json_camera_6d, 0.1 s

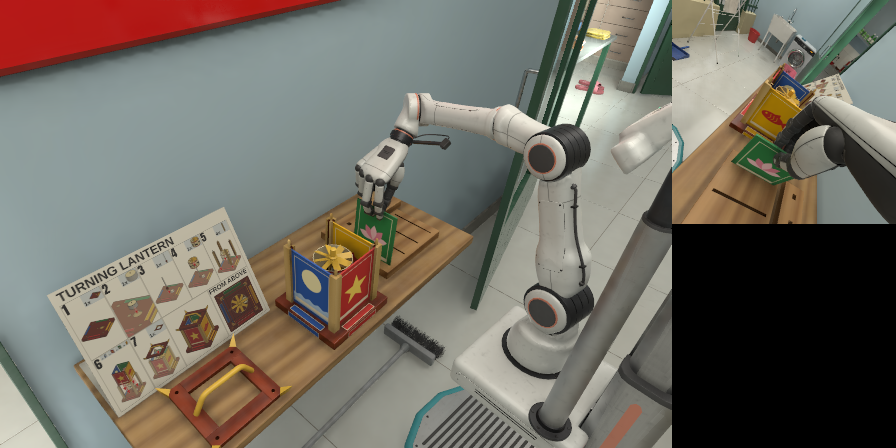R 119 -37 1301, -10 84 54, -67 34 -66, 0, tips 21 56 176, 33 76 178, 9 76 178, -14 57 87, -30 56 79. Base. Camera 948, 3 -79 -61
{"arm": {"position": [0.119, -0.037, 1.301], "rotation": [0.739, 0.424, -0.523, -0.666, 0.344, -0.662], "gripper": 0.000, "thumb": [0.021, 0.056, 0.176], "index": [0.033, 0.076, 0.178], "middle": [0.009, 0.076, 0.178], "ring": [-0.014, 0.057, 0.087], "little": [-0.030, 0.056, 0.079]}, "base": [0.000, 0.000, 0.000]}

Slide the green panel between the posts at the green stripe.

{"arm": {"position": [0.120, -0.049, 1.293], "rotation": [0.739, 0.423, -0.524, -0.666, 0.344, -0.662], "gripper": 0.000, "thumb": [0.022, 0.069, 0.172], "index": [0.032, 0.068, 0.175], "middle": [0.008, 0.070, 0.175], "ring": [-0.014, 0.058, 0.083], "little": [-0.030, 0.057, 0.076]}, "base": [0.000, 0.000, 0.000]}
